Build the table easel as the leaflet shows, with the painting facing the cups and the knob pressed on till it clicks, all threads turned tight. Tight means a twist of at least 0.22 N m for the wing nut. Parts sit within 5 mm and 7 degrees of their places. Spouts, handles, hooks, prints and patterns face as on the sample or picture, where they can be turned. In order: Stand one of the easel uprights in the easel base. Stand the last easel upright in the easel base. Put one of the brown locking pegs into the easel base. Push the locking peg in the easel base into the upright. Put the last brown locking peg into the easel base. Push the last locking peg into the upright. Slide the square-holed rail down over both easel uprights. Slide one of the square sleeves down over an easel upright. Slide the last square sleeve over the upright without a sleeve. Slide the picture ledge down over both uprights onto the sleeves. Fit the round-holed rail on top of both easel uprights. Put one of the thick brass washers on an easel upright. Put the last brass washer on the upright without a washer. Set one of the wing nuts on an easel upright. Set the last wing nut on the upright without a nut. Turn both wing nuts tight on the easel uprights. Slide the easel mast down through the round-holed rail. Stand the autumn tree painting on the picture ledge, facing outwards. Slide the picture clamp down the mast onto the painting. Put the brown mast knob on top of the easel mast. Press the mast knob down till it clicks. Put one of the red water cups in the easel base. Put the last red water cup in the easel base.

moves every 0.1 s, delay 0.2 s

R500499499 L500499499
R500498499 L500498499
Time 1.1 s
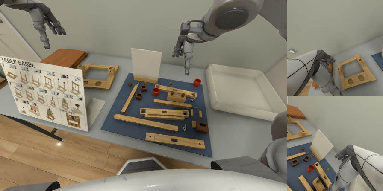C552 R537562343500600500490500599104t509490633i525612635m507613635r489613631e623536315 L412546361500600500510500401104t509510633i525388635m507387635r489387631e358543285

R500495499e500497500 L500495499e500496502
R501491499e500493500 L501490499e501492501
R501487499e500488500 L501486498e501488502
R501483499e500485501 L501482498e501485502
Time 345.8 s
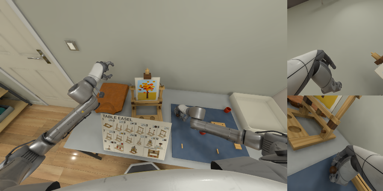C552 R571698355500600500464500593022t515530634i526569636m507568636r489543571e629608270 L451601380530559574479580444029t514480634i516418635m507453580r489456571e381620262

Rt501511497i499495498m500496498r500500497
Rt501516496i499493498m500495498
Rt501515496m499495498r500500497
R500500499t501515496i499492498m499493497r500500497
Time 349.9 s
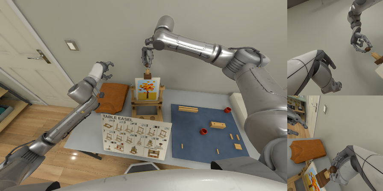C552 R506599392501598483449515585020t515531634i526568635m506567635r489547560e594560333 L451601379530559574480580444029t514480634i516418635m507453580r489456571e382620261

Rt499514496
Rt499514496
Rt499514496
Rt499514496
R501502498t499514496
R502505499499500500500t499514496
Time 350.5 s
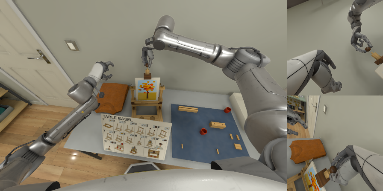C552 R506599392501598483449515585020t515531634i526568635m506567635r489547560e594560333 L451601379530559574480580444029t514480634i516418635m507453580r489456571e382620261

R502507499t499514496
R501506499t499514496
R500505498t499514496
R500504497t499514496
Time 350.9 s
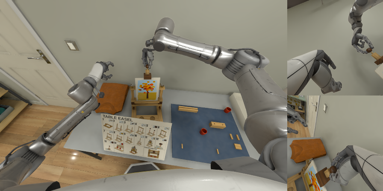C552 R506601392501598482449516585020t515531634i526568635m506567635r489547560e595561333 L451601379530559574479580444029t514480634i516418635m507453580r489456571e382620261

R501504497t499514496
R501503497t498514496
Rt498514496
Rt498514496
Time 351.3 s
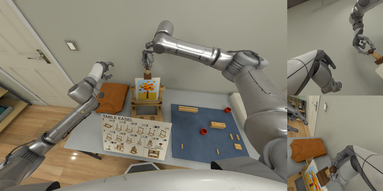C552 R506603391501598482449516585020t515531634i526568635m506567635r489547560e595562333 L451601379530559574479580444029t514480634i516418635m507453580r489456571e382620261

Rt498514496
Rt498514496
Rt499511497i499494498m500496498
Rt499504499i500498499m500499499
Rt500499500i500501500m500501500
hold
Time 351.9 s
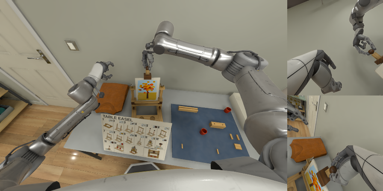C552 R506603391501598482449516585021t515531634i526568635m506567635r489547560e595562333 L451601379530559574479580444029t514480634i516418635m507453580r489456571e382620261

Rt500499500i500501500m500501500
Rt500499500
R501498499500501500500t500497500i500503500m500503500
R500489500t499494500i499507500m500509500r500499503
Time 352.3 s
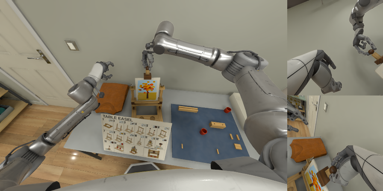C552 R506603391501598482449516585024t515529634i526570635m506569635r489547560e595562333 L451601379530559574480580444029t514480634i516418635m507453580r489456571e382620261

R500478502500500501500t499492500i499510500m500511500r500497506
R500473503t499492500i500510500m500510500r500497507
R501474503i500506500r500498507
R501484502
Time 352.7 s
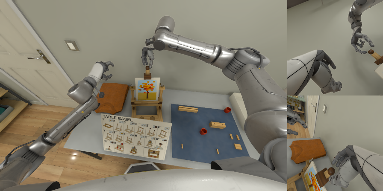C552 R506598392500598482450516585040t514523634i526578635m506579635r489545565e595560333 L451601379530559574479580444029t514480634i516418635m507453580r489456571e382620261

R500493500r500500503
hold
hold
hold
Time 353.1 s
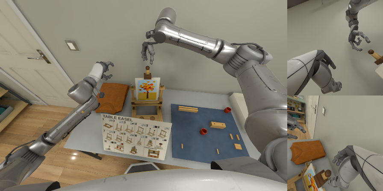C552 R506592393500598482449516585047t513519634i526582635m506582635r489543571e594556334 L451601379530559574480580444029t514480634i516418635m507453580r489456571e382620261

hold
Rt500503500i500504500m500501500
Rt504522500i501521499m500514503r500499507
Rt509552491i502543491m500542500r499509536
Rt514572474i503561474m499565487r495553557
Rt513563467i502549472m498563474r493601534
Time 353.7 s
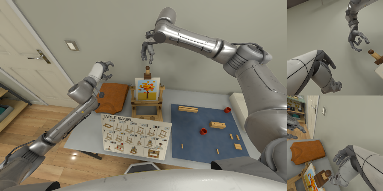C552 R506592393500598482450516585045t517541634i527605634m507600638r489542584e594556334 L451601379530559574479580444029t514480634i516418635m507453580r489456571e382620261

Rm498539476r493601495
Rt504515487r496561475
Rt501505495i500503497m500506494
Rr500505495
